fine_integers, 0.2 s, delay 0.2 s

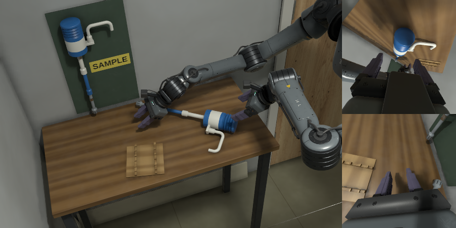R 753 -339 838, 69 -18 -70, 4 -96 28, 40. L 401 -189 909, 47 -52 -72, 63 76 -14, 86. Base. Camera 902 807 1947, -17 -70 -69, -95 30 -7
75318,-33861,83808,26811,2075,10605,3960,40052,-18943,90925,7630,23020,-4898,8607,0,0,0

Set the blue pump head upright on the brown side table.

75300,-33869,83809,26808,2073,10599,3960,39790,-18623,92473,7618,23027,-4877,8606,-5,-4,-3
